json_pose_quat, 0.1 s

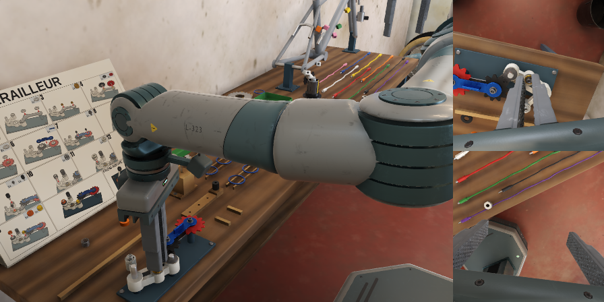R 326 -500 1009, 0 0 -100, -56 -83 0, 128. L 399 687 841, 0 0 -100, -35 94 0, 12. Base. Camera 3 1075 1323, 49 -74 -46, -83 -56 0
{"right": {"position": [0.326, -0.500, 1.009], "rotation": [0.001, -0.955, 0.296, -0.001], "gripper": 0.128}, "left": {"position": [0.399, 0.687, 0.841], "rotation": [0.001, -0.179, 0.984, 0.002], "gripper": 0.012}, "base": [0.000, 0.000, 0.000]}

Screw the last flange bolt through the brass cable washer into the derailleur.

{"left": {"position": [0.400, 0.688, 0.841], "rotation": [0.000, -0.469, 0.883, 0.002]}}
